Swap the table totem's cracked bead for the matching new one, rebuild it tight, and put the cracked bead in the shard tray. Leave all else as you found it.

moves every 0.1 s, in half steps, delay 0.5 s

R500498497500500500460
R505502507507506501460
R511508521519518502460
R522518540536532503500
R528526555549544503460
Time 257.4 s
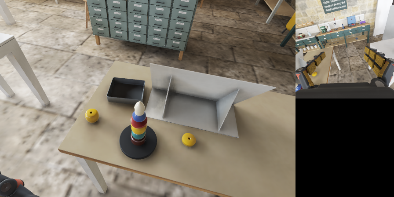C548 R469549237593524472468515407132e383451194

R526528558558552504460
R521526552559554503460
R515524542559554503460
R510524539557554502460
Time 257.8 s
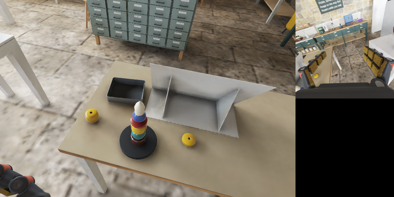C548 R471551241589528464457527414120e386452202

R509524547558556500468
R510526559556556500500
R513526568553558501500
R513526574551558499500
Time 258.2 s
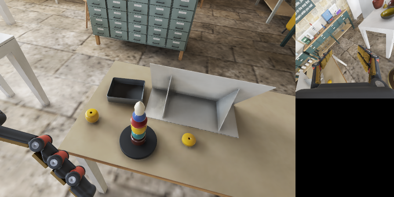C548 R476557251573545449432551447088e392454214

R516522581551560499500
R517518585550560501500
R523512591549560503500
R526510597549560503500
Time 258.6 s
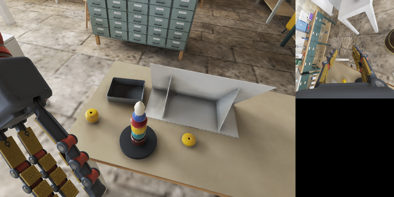C548 R478564264548569446422562509052e401458225

R530502602548562504500
R532498601546560506500
R538490601542556505500
R541486600538550507500
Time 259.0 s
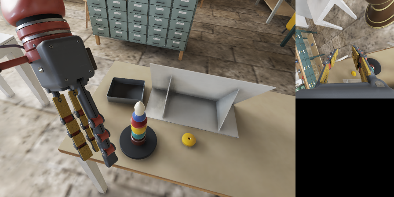C548 R483568282526586456438550560052e410462234

R540488595535548507500
R536498584535546507500
R526512558526534505500
R510524526514516501500
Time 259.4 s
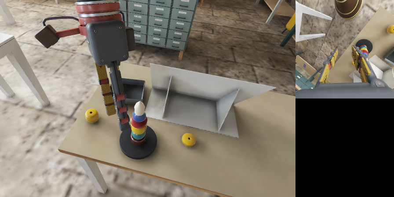C548 R489569301510596475466527590052e418466239

R499524504506504499500
R495512496
hold
hold
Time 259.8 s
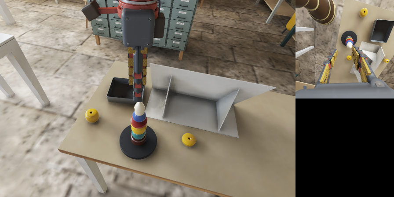C548 R499569322500600498501502600052e430474246

hold
hold
hold
R495492496
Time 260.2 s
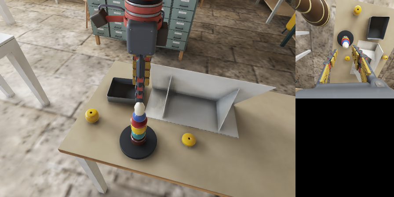C548 R499573322500600500503500600052e430475246

hold
hold
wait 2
R497512500
R496530502
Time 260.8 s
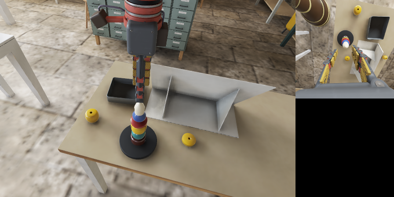C548 R499572322500600500503500600052e430475246

R495554503
R495566503
R496568502
R496560499500500500493
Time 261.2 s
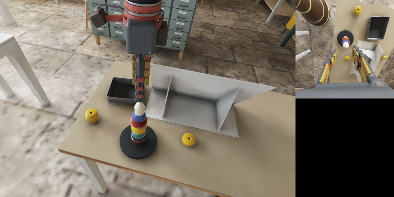C548 R499573322500600500503500600052e430475246

R497542498
R498528496
R498512496
hold
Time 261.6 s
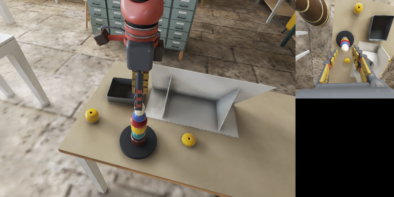C548 R498585324500600500503500600052e431478248

hold
hold
hold
hold
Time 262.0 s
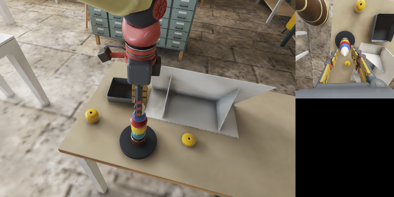C548 R498594323500600499503501600045e433482250

R500496500
R499496502501500498475
R499496502
hold
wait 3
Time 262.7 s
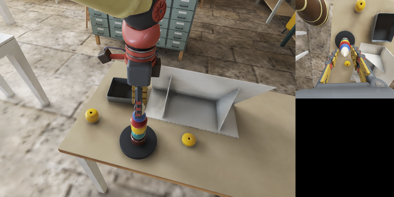C548 R498594324500600500503500600045e433482250

hold
hold
hold
hold
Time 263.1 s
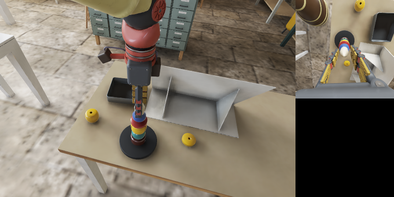C548 R498594324500600500503500600038e433482250

R499496502500498500500
R499496502500484500500
R499494502500464500500
R499494502500432500500
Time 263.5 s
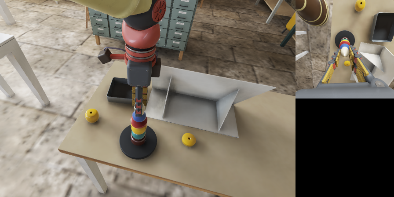C548 R498594324500600500503500600029e433482250

R499494502500404500500
R499492502500390500500
R498492503500386500500
R498492503500386500500
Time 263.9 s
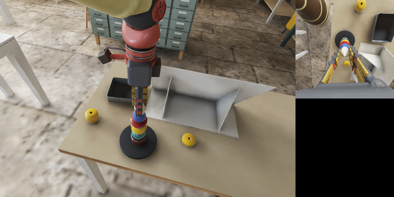C548 R498594324500600500496500600029e433482251

R498492503500386500500
R498490503500386500500
R496490502500386500500
R495490503500386500500
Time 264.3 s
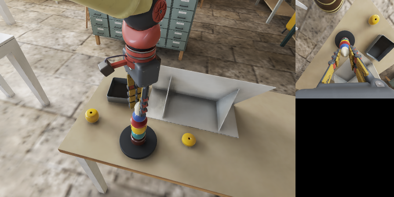C548 R498594323500600500435500576029e433482250

R495490503502384501500
R495490503502384501500
R494490501502386501500
R493490502502386501500
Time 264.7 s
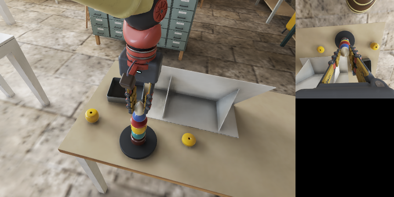C548 R499594323500600499400500507029e433482251

R493490502500386500500
R493490502500386500500
R494490501499386502500
R494490501499386502500
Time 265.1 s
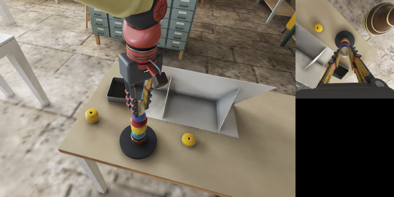C548 R499594324500600500426500432029e433482250

R494490498499392502500
R494490498500430500500
R494490498500472500500
hold
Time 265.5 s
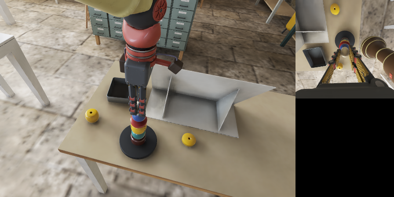C548 R499594324501600500497500400029e433481250

hold
R493492499500494500514
R493496499500492500509
R494498498500508500500
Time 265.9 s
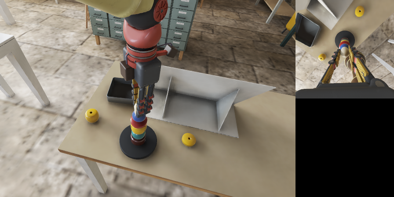C548 R499594324500600500555500416029e433481250

R495500496500534500500
R497500498500568500500
R501498498500594500500
R501498498500608500500
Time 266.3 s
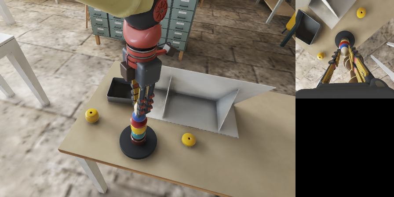C548 R499594324500600500557500418029e433481250

R500496497500610500500
R498496496500612500500
R498494496500612500500
R498496496500612500500
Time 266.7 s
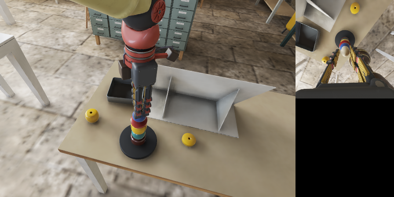C548 R498594324500600500519500402038e434482251

R498498496501610498500
R498498496501610498500
R497496498500612500500
R498494499500612500500
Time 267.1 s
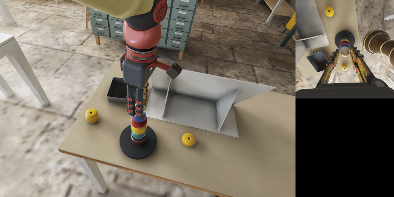C548 R499594324500600500443500418038e434482251

R498496499500612500500
R498496496501612498500
R498496496501612498500
R497496495502610501500
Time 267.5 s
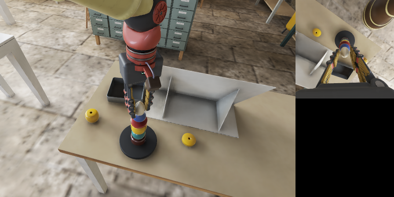C548 R499594323500600500401500483038e434482251

R497496498502610501500
R497496498500612500500
R497496498500612500500
R497496498500610500500
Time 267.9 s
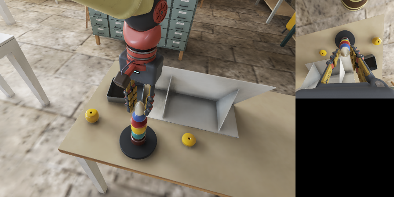C548 R499594323500600500419500559038e434481250

R497496498501610498500
R497496498501612498500
R497496498500612500500
R497496498500612500500
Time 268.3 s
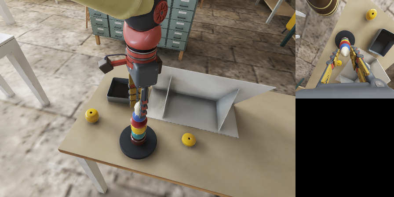C548 R499594323500600500485500599038e434481251

R497496500501612498500
R496496499501610498500
R497494498503610500500
R498496499502612501500
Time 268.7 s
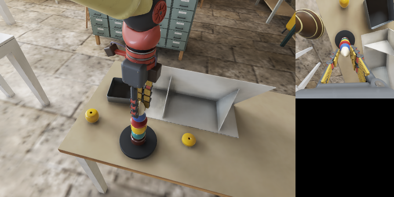C548 R498594323500600500560500580038e434481250

R498496499500606500486
R498496499500574500500
R497496498500538500500
R497496498500500500500
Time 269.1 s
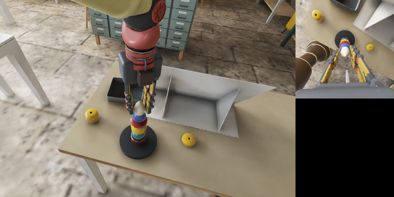C548 R498594323500600500599500513038e434481250

R497496498500470500500
R498494499501434498500
R497494498500406500500
R497494498500390500500
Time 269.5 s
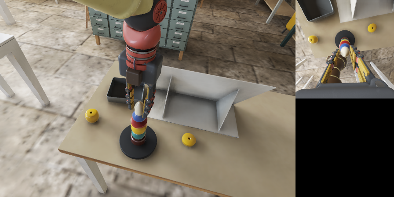C548 R498594324500600500592500460038e434481251

R497494498500386500494
R497492498500386500500
R495492496500388500500
R495492496500388500500
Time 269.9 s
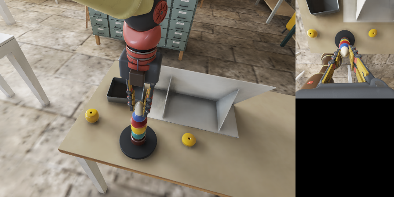C548 R499594323500600500599500490029e434481251

R495492496500388500500
R495492496500388500500
R495492496500388500500
R495490496500388500500
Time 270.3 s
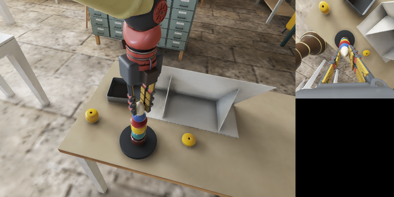C548 R499594323500600500570500572029e434481250

R495490496500386500500
R495490496498386499500
R497490498498388499500
R498490496497388500500
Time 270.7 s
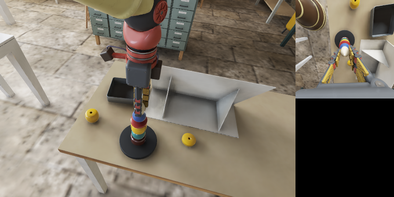C548 R499594324500600501498500600029e434480250

R498490496497388500500
R498490496498388499500
R498490496500388500500
R497490498500386500500
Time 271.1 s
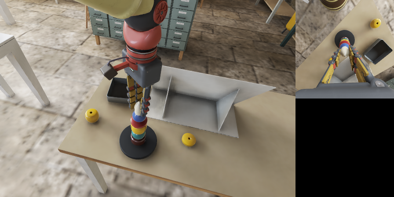C548 R499594324500600501426500568029e434480250

R497490498500386500500
R497490498500388500500
R497490498500388500500
R497490498500388500500
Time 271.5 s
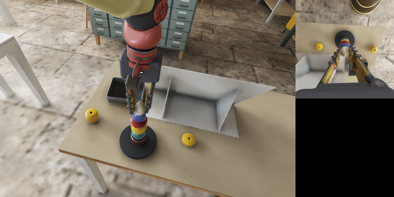C548 R499594324500600500400500495029e434481250

R497490498500388500500
R497490498500388500500
R497490498500386500500
R497490498500386500500
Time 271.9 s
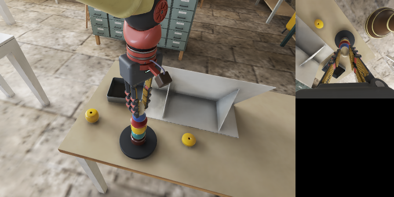C548 R499594324500600500434500425029e434480251

R497490498500394500500
R498490499500432500500
hold
Re499522502
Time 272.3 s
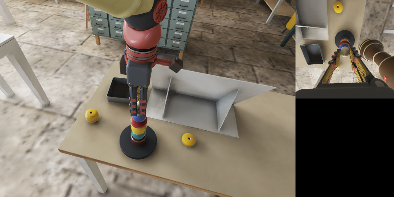C548 R499594324500600500508500400029e434480251

Re499522502
hold
hold
R498492499501494498514
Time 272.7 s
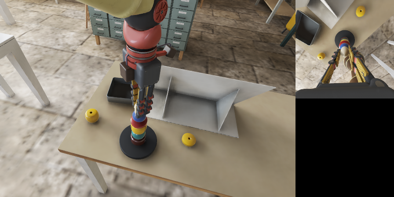C548 R499594324500600500555500416029e434480251

R498492499501494498509
R498494499500510500500
R498496499500532500500
R500496497500566500500
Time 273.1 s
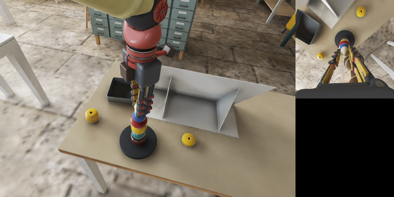C548 R499594324500600500555500417029e434482250

R498498496500594500500
R498498496500610500500
R498498496500612500500
R498498496500612500500
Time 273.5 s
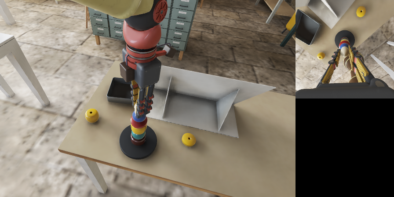C548 R499594324500600500549500413034e434482250

R498496496500610500500
R498496499500610500500
R500496497501612498500
R498496496501612498500
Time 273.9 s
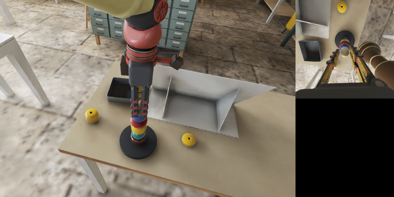C548 R499594324500600500489500401038e434482250

R497496495500612500500
R497496498500612500500
R498496499500612500500
R498496499500610500500
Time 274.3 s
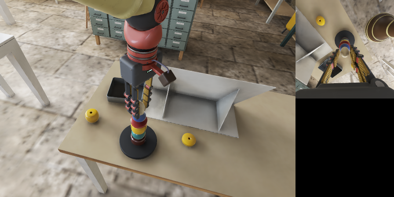C548 R499594324500600500421500438038e434482250

R498496496500610500500
R498496496500612500500
R497496495501612498500
R497496498501612498500
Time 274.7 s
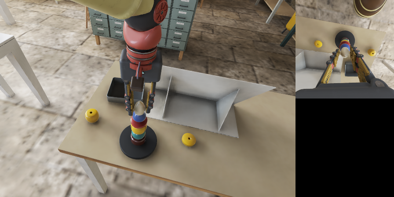C548 R499594323500600500403500523038e434482250

R497496498502610501500
R497494498502610501500
R497496498500612500500
R496496499500612500500
